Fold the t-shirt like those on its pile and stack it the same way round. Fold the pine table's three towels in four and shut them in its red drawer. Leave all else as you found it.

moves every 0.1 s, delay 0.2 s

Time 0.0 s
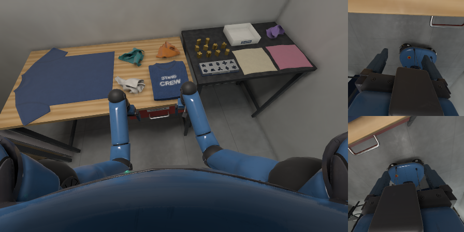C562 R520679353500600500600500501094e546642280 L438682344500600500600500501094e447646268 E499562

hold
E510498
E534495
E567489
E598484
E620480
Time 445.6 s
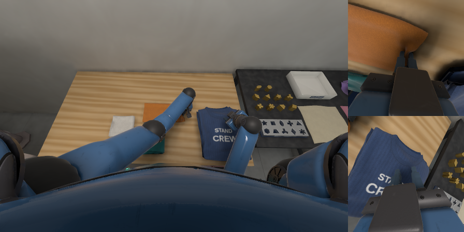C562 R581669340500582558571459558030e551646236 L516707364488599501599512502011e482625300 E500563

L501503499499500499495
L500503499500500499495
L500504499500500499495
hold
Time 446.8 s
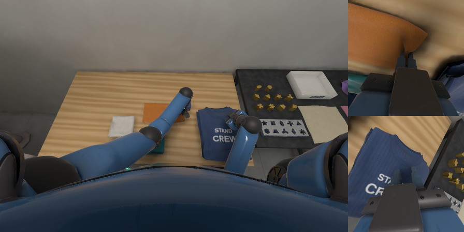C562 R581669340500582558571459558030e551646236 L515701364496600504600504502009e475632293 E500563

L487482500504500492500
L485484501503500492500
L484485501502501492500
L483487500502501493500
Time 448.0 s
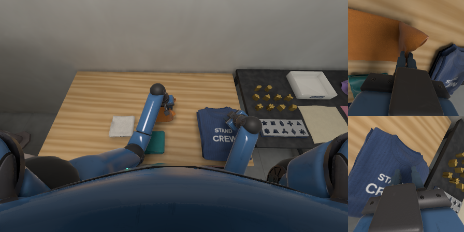C562 R581669340500582558571459558030e551646236 L497685364525596516597475500009e459642280 E500563

hold
hold
hold
hold
L496499500500500498500
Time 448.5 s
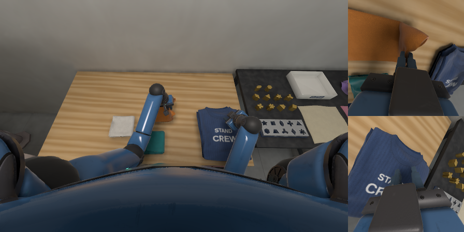C562 R581669340500582558571459558030e551646236 L497685364525596516597475500009e459642280 E500563

L493497500500500497500
L489496500500501496500
L485495500500501495500
L481496501500500494500
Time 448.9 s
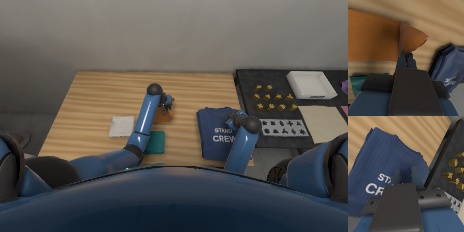C562 R581669340500582558571459558030e551646236 L494684364528595516596471500009e457642279 E500563

L480496501501500494500
L480497501501501494500
L479498501500501494500
L479500501499500493500
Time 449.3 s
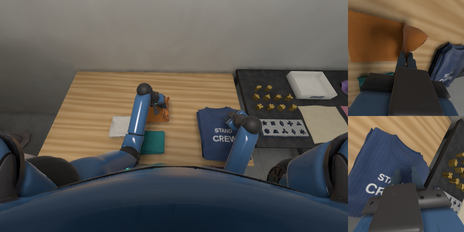C562 R581669340500582558571459558030e551646236 L484683365538591516592462498008e453643277 E500563

L479502500499500493500
L479504500499501493500
L479505501499501493500
L480506501498501493500
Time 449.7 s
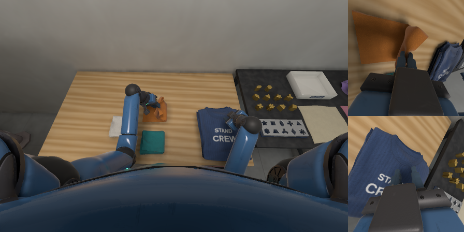C562 R581669340500582558571459558030e551646236 L476684365547587515588453499008e449643277 E500563

L481507501498501493500
L481509501498501493500
L482510500497501493500
L484512500497501493500
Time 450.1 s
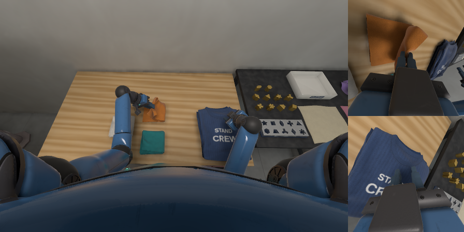C562 R581669340500582558571459558030e551646236 L467687366556582511583444499008e445642280 E500563

L485514501497502492500
L487516501496502492500
L490517500496501492500
L493516500496501492500
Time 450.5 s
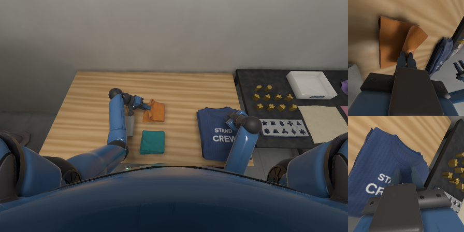C562 R581669340500582558571459558030e551646236 L460693366566575505575434500008e440640286 E500563

L495514500497502493500
L497511500498501495500
L498508500498500497500
L499504500
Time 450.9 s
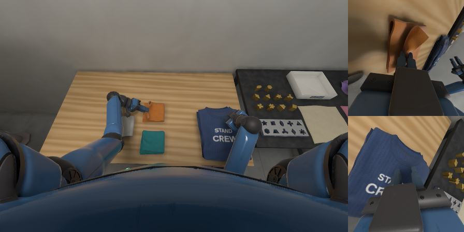C562 R581669340500582558571459558030e551646236 L458700366574568500568426502008e436636293 E500563

hold
L500500499500500500500
hold
hold
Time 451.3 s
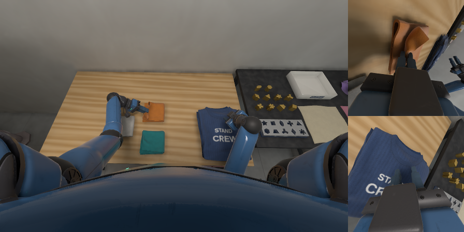C562 R581669340500582558571459558030e551646236 L458701366574567500567426503008e436635294 E500563

hold
L501498500500501500516
L503497500500501500526
L504495501
L505495500
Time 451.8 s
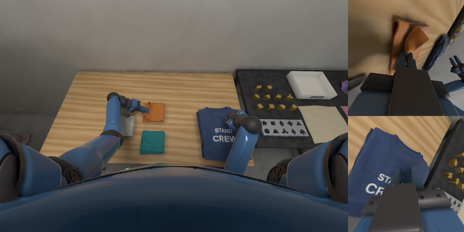C562 R581669340500582558571459558030e551646236 L458700366574567499567426502008e436635294 E500563

L503496500
L500497500
L494498500
L488499500
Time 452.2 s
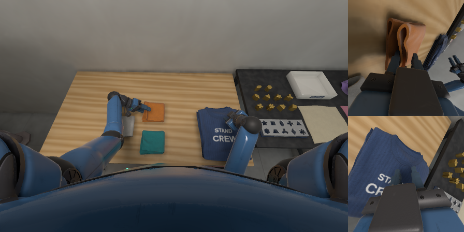C562 R581669340500582558571459558030e551646236 L459699366574567499567426502034e437635293 E500563

L484496500
L481492500
L482487500
L485484500
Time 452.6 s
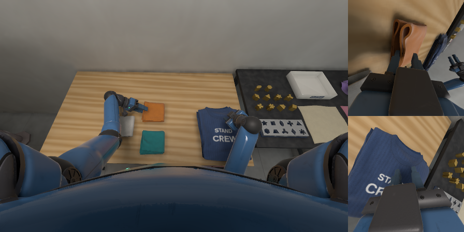C562 R581669340500582558571459558030e551646236 L453697366574567499567426502034e434634294 E500563

L492489499
L498496499
hold
hold
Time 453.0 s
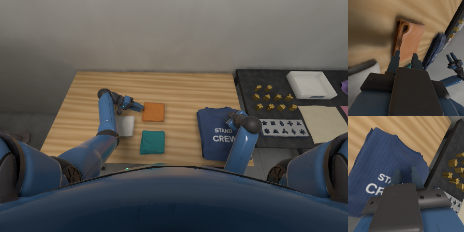C562 R581669340500582558571459558030e551646236 L449692366574567499567426502034e432634294 E500563

hold
hold
L500500501
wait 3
L499496500500498501500
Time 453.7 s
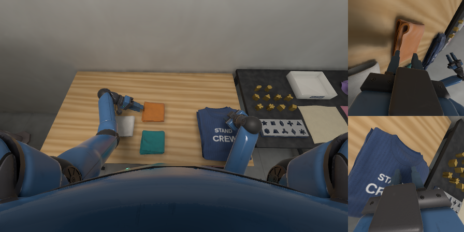C562 R581669340500582558571459558030e551646236 L449692366574567499567426502034e432634294 E500563

L498492500501496503500
L496489500502494506500
L493485500502492508503
L491482499503491509500
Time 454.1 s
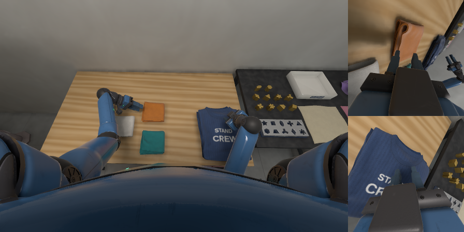C562 R581669340500582558571459558030e552646236 L448689367571570504570429505034e434637290 E500563

L489481498503490510504
L487482497503489510500
L486482496503489510500
L485483495503489511500
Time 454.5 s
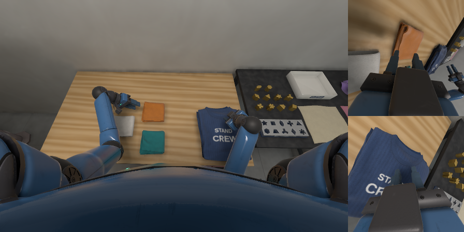C562 R581669340500582558571459558030e551646236 L442681366557580518579440514038e437641281 E500563

L484485495503490511503
L484487494503490511500
L482488493503489511500
L481488492503489510500
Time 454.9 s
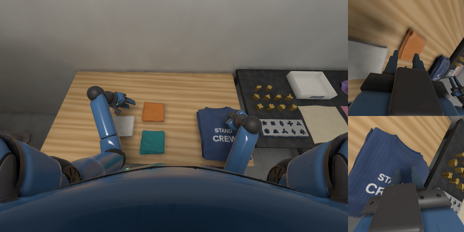C562 R581669340500582558571459558030e551646236 L434674363536588531585455526041e440644274 E500563

L479488490503489510500
L477488488503489511500
L477488487503489511504
L476489485503490511500
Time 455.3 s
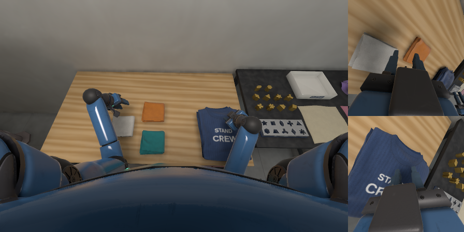C562 R581669340500582558571459558030e551646236 L426669359518590539586466538041e442646267 E500563

L474490483503490511505
L472490482503489511500
L471490480503489511504
L470490479503489511500
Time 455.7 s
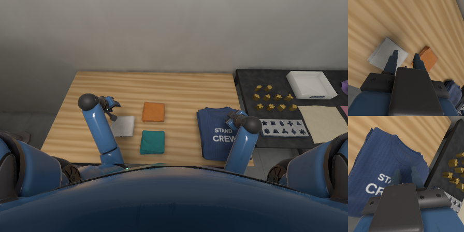C562 R581669340500582558571459558030e551646236 L414664352496589545583478551046e445647259 E500563

L469491477503489511500
L468492476503489511500
L468493476503489511500
L470494477502490511500
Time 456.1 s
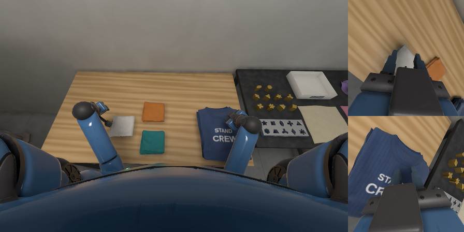C562 R581669340500582558571459558030e551646236 L400660342474584547577488563047e448648251 E500563

L473496479502491509503
L479497484502493506500
L486498489501496505500
L493499494500498503500
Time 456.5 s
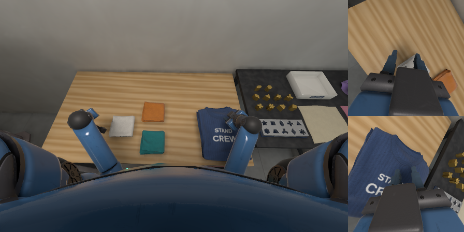C562 R581669340500582558571459558030e551646236 L388658332456578545568496573050e452647246 E500563

hold
hold
hold
hold
hold
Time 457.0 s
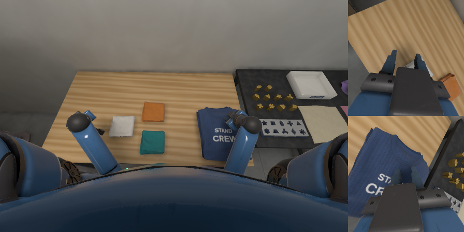C562 R581669340500582558571459558030e551646236 L387658331454577544567497574050e452647245 E500563

B499500498
B497502492
B493504483
B489507474
B485509466
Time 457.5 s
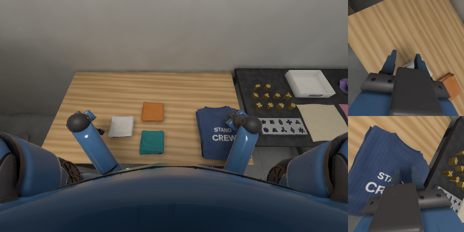C562 R581669339500582557571459558030e551646235 L386658331454577544567497574050e452647244 E500563

B482511458
B479513451
B476515445
B473516438
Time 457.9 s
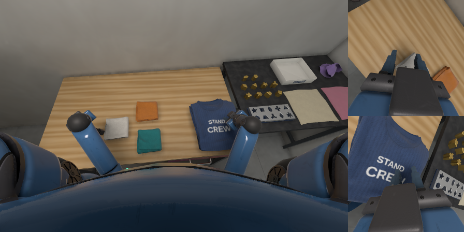C562 R581669340500582558571459558030e551646236 L387658331454577544567497574050e452647245 E500563

B472518432
B470519428
B469520426
B468521423
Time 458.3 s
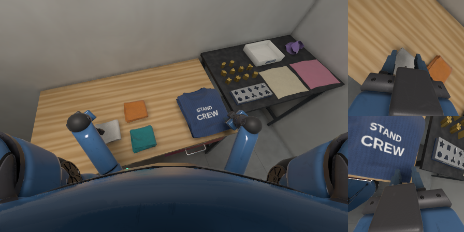C562 R581669340500582558571459558030e552646239 L387658331454577544567497574050e452647245 E500563

B467522421
B467522420
B467521421
B468521423
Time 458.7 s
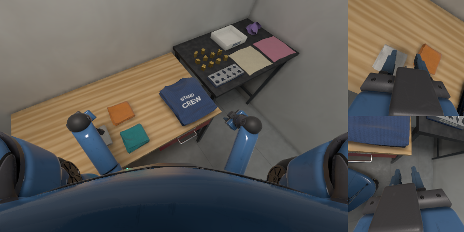C562 R581669340500582558571459558030e551646236 L387658331454577544567497574050e452647245 E500563

B469520426
B470519428
B472518432
B474517439
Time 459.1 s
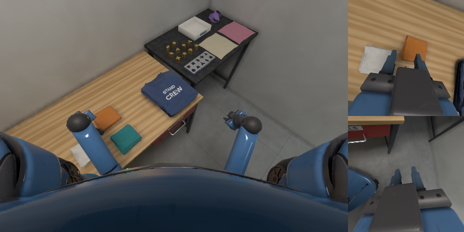C562 R581669340500582558571459558030e551646236 L387658331454577544567497574050e452647245 E500563

B476515445
B479512451
B483510458
B486508466
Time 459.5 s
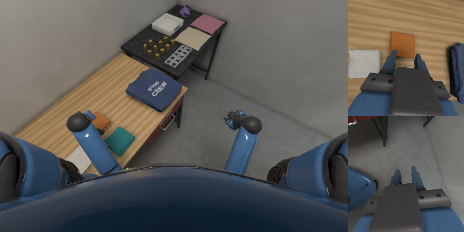C562 R581669340500582558571459558030e552646237 L387658331454577544567497574050e453647245 E500563

B489506475
B493504483
B497502492
hold
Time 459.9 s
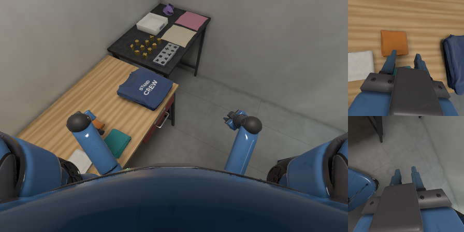C562 R581669340500582558571459558030e551646236 L387658331454577544567497574050e452647245 E500563

hold
hold
hold
hold
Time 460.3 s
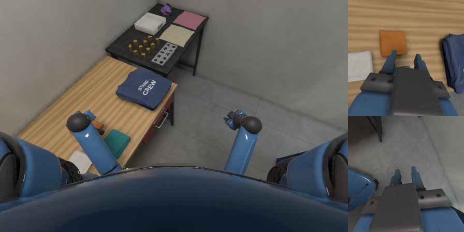C562 R581669340500582558571459558030e551646236 L387658331454577544567497574050e452647244 E500563

hold
R500502500 L500502500
R500509500e500509500 L500509500e500509500
R500516500e500518500 L500516500e500518501
